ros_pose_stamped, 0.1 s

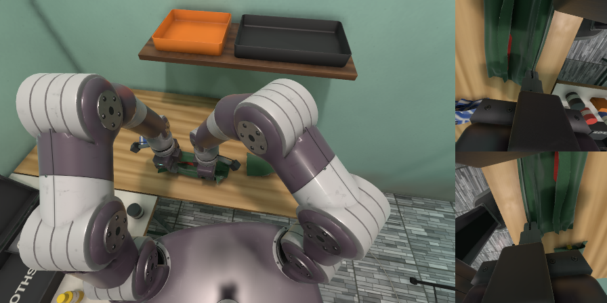R 335 23 824, 0 1 -100, 96 -27 0, 2. L 379 154 826, -1 0 -100, -96 27 1, 2. Base. Head -6 56. Camera 12 -6 1456, 55 -6 -83, -10 -100 0
right_pose: {position: {x: 0.3345, y: 0.0230, z: 0.8243}, orientation: {x: -0.796, y: -0.605, z: -0.004, w: 0.004}}
right_gripper: {position: 0.0021}
left_pose: {position: {x: 0.3786, y: 0.1537, z: 0.8260}, orientation: {x: 0.605, y: -0.796, z: -0.004, w: 0.002}}
left_gripper: {position: 0.0022}
base: {forward: 0.0000, left: 0.0000, turn_left: 0.000}
head: {pan: -0.099, tilt: 0.980}

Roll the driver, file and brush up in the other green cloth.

right_pose: {position: {x: 0.3531, y: 0.0179, z: 0.8420}, orientation: {x: -0.796, y: -0.606, z: -0.004, w: 0.001}}
right_gripper: {position: 0.0000}
left_pose: {position: {x: 0.3987, y: 0.1482, z: 0.8435}, orientation: {x: 0.605, y: -0.796, z: -0.005, w: 0.002}}
left_gripper: {position: 0.0000}
base: {forward: 0.0000, left: 0.0001, turn_left: 0.000}
head: {pan: -0.097, tilt: 0.979}
